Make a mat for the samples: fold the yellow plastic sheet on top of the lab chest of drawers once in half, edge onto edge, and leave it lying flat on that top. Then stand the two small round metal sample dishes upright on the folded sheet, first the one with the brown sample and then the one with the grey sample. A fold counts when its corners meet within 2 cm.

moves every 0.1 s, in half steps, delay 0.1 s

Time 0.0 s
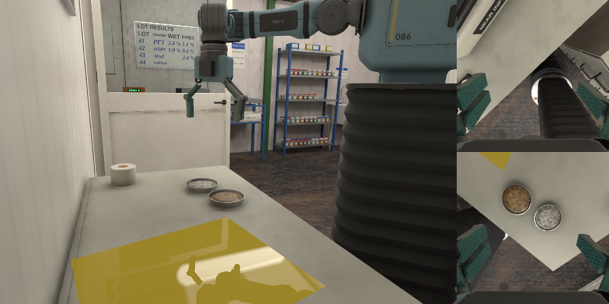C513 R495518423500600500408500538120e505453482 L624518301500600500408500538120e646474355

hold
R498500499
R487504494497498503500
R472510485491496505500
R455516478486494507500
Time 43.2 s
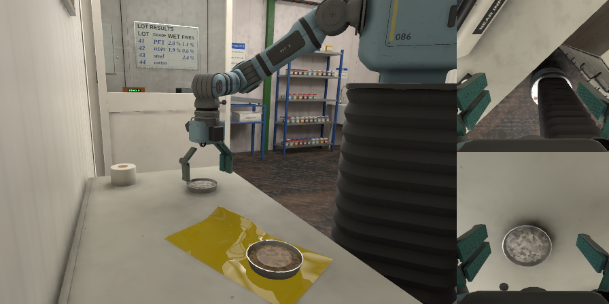C513 R489556429500600499426499432120e517490481 L624518302500600500408499538120e646474355

R484522541
R495530515
R501520503
R501506498
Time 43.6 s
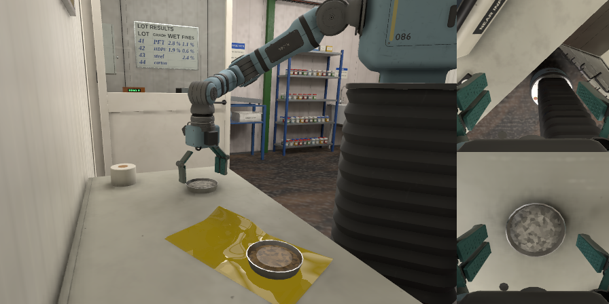C513 R487561436500600500426500432120e516485486 L624518301500600500408500538120e646474355

hold
hold
R497508501500500500486
R496516500500500500463
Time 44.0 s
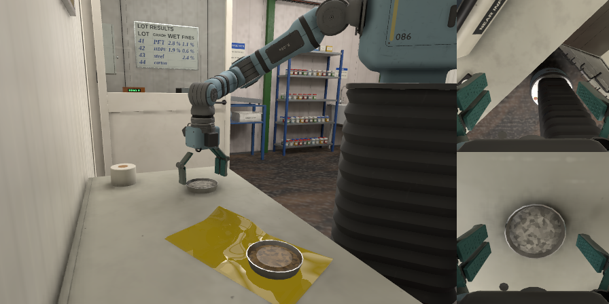C513 R486561436500600500426500432120e516487485 L624518301500600500408500538120e646474355

R496512498
R501504498500500500500
hold
hold
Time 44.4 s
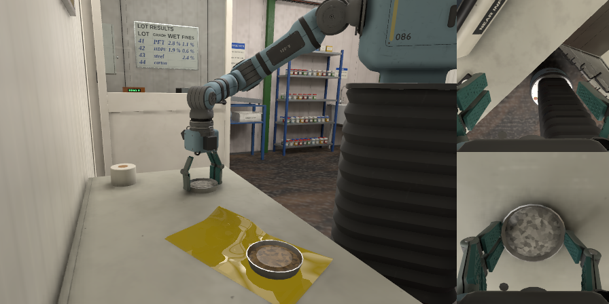C513 R486563436500600500426500432087e517489484 L624518301500600500408500538120e646474355

hold
R500500500500500500493
R500500500500500500504
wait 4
R501476498
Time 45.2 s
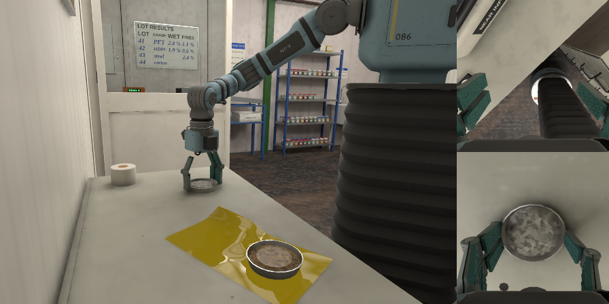C513 R486563436500600500426500432087e517489484 L624518301500600500408500538120e646474355

R501454492
R507458464
R514476434
R519490412
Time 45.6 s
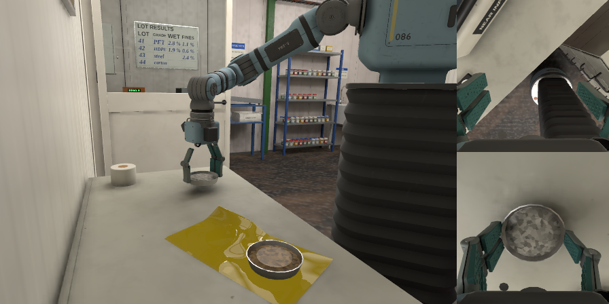C513 R487557433500600501426500432087e515486484 L624518302500600500408500538120e646474355

R522496400
R523498399
R523500399
R524500401
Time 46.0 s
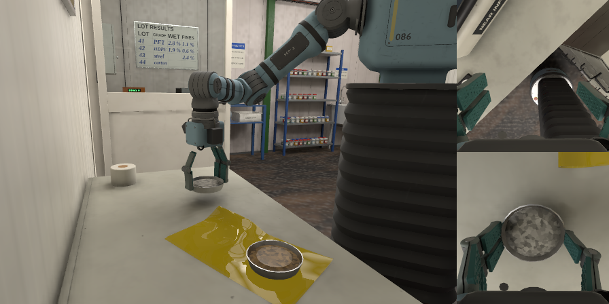C513 R491555413501600501426501432087e521500464 L624518301500600500408500538120e646474355

R524498401
R523498399
R523500399
R523500399
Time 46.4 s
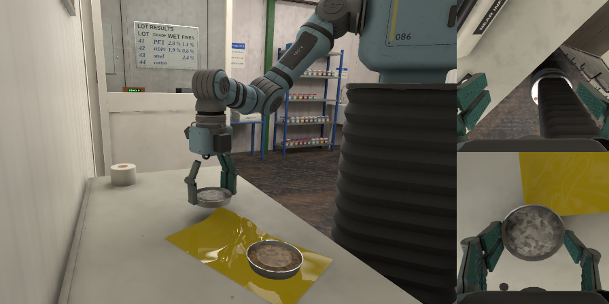C513 R496555393501600501426502432087e529504441 L624518301500600500408500538120e646474355

R522500400
R519504419497500503500
R513512440
R506524468
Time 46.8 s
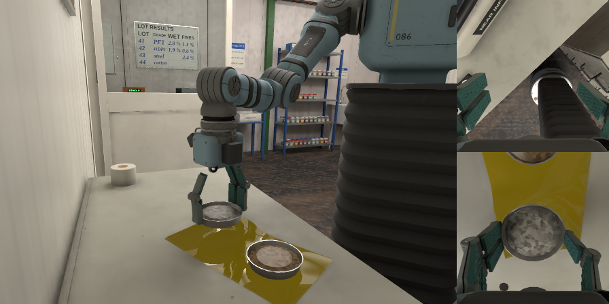C513 R501556373501600501426502432087e534498421 L624518301500600500408500538120e646474355

R500532489
R498530499
R499522502
hold
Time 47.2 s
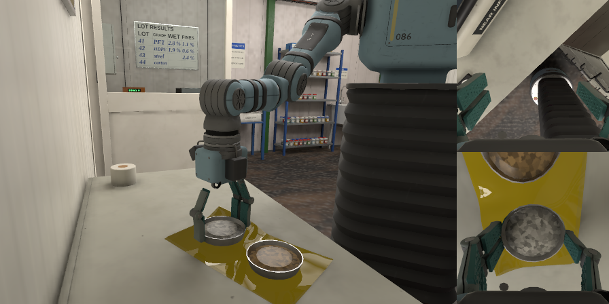C513 R501562368500600500426500432087e536495417 L624518301500600500408500538120e646474355

hold
hold
hold
R500498500500500500518
R500494500500500500521
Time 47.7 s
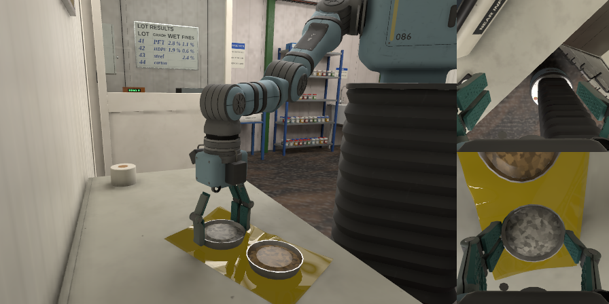C513 R501563368500600500426500432087e536495417 L624518301500600500408500538120e646474355

R500484500
R499472502500500500513
R499458506
R499446513499500502504
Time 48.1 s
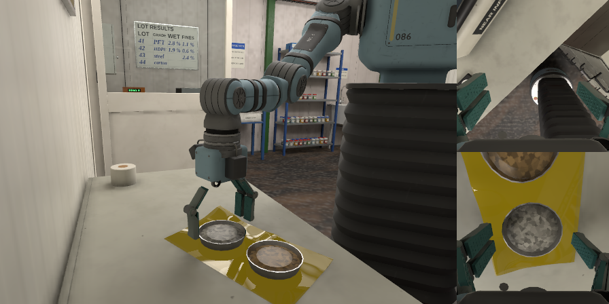C513 R501560368500600500426500432110e536495417 L624518301500600500408500538120e646474355

R496442529496500505500
R494444548490500509504
R493446560488500512500
R492448562488500512500
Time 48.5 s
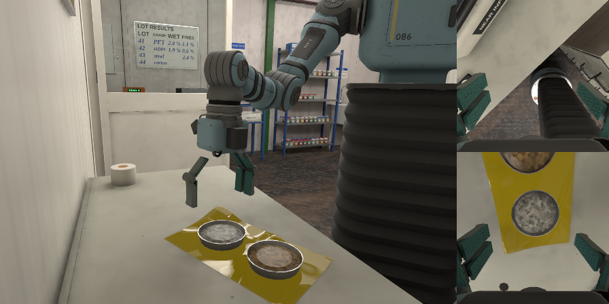C513 R501548374495600495427493433118e534501427 L624518301500600500408499538120e646474355

R494458552492500508500
R496470540496500505500
R497486521
R499496506
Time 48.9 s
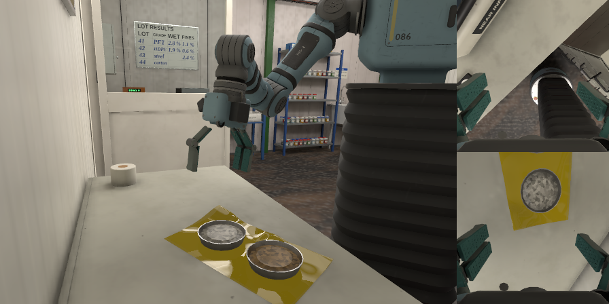C513 R499539385487598488428482433118e530505442 L624518302500600500408500538120e646474355

R500500500501500498500
hold
hold
hold
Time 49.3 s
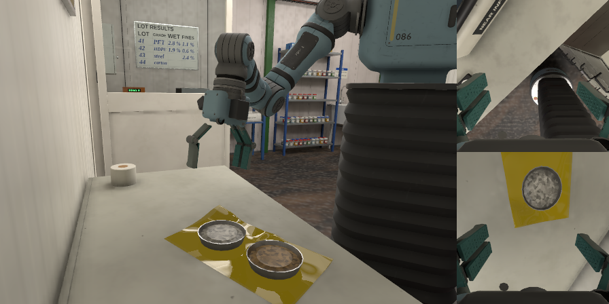C513 R499538385488598488427483433118e529505443 L624518301500600500408500538120e646474355

hold
hold
hold
hold
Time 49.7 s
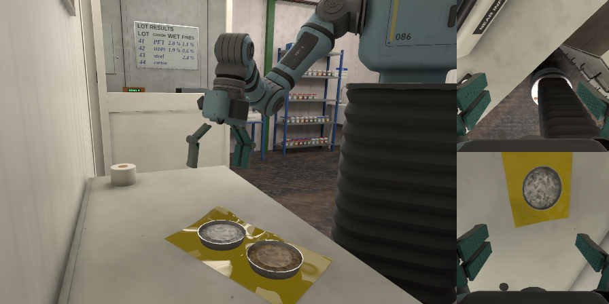C513 R499538386488599488427483433118e529505443 L624518301500600500408500538120e646474355

hold
hold
hold
hold
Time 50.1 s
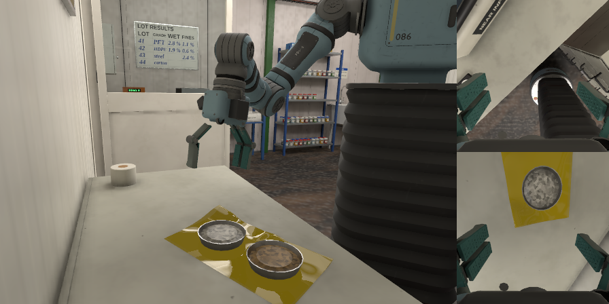C513 R499538385488599488427483433118e529505443 L624518301500600500408500538120e646474355

hold
hold
hold
hold
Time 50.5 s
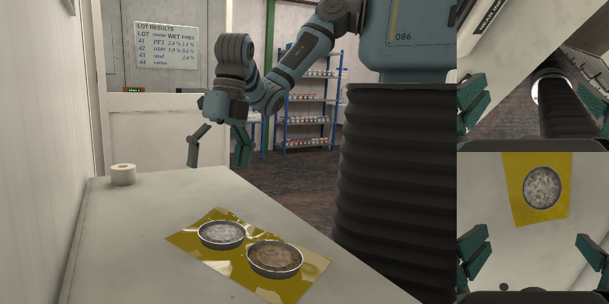C513 R499538385488599488427483433118e529505443 L624518301500600500408500538120e646474355

done
